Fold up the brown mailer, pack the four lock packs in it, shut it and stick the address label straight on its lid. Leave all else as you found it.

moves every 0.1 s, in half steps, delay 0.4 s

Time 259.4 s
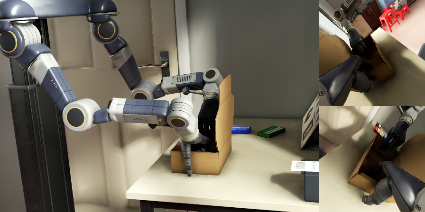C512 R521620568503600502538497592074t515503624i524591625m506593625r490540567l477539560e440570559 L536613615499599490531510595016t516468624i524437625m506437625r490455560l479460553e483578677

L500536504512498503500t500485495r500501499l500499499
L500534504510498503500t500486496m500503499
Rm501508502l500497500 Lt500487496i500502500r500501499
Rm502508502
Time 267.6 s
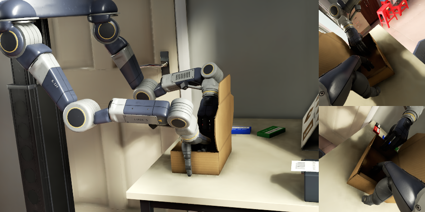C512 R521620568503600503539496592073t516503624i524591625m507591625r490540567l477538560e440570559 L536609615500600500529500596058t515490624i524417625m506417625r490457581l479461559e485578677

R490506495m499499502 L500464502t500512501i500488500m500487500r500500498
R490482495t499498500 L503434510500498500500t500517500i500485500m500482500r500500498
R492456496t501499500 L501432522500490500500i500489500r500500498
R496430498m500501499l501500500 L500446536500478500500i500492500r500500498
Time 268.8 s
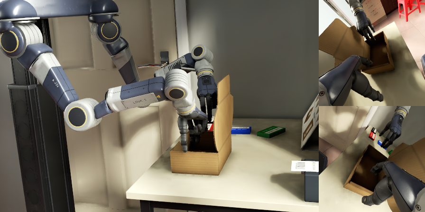C512 R519598567501600501542499591076t515501624i524593625m506592625r490540567l478539560e440569558 L538593631500600500493500600094t515508624i524399626m506399625r490460567l479461559e478580681

R406490457511544489500 L506498572502448500500
R406490457511544489500 L506498570502448500500
R408488457512544491500 L506498570500450500500
R414490458512542491500 L506496570500448500500
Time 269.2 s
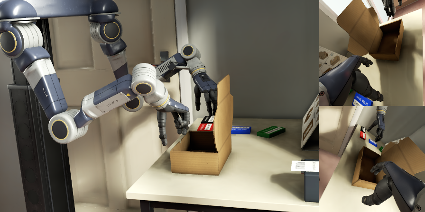C512 R504591560508599507563490577076t515501624i524593625m506592625r490540567l478539560e425579561 L540593647500600499454501589094t515508624i524399626m506399625r490460566l479461559e468583680

R447494475506526494500 L506496570502448500500
R482498493 L505502568502450500500
L505524554500460500500
L504542538500472500500
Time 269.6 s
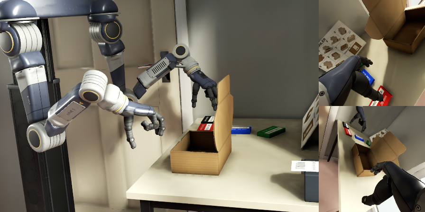C512 R484588550520597511584478549076t515501624i524593625m506592625r490540567l478539560e406586570 L542592663500600499423500563094t515508624i524399626m506399625r490460566l479461559e461585677

L499532518502486500500
R498500500 L496510504
hold
hold
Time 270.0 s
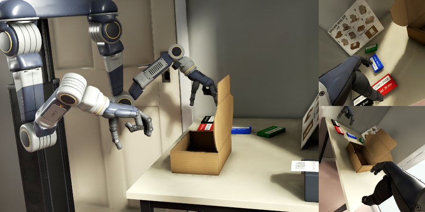C512 R477587547524597511588474539076t515501624i524593625m506592625r490540567l478539560e400587574 L543594677500600499405500531094t515508624i524399626m506399625r490460566l479461559e458586675

hold
hold
L498498502
R496498500
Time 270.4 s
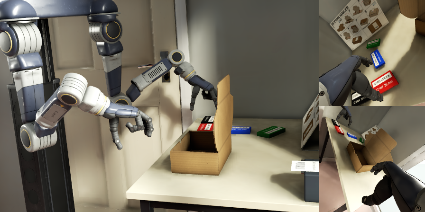C512 R477587547524597511588474539076t515501624i524593625m506592625r490540567l478539560e400587574 L543598679500600500403500525094t515508624i524399626m506399625r490460566l479461559e455586673

hold
hold
R498500500502500500500
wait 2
Lt500501500i499499500m500499500r500501505l500501502
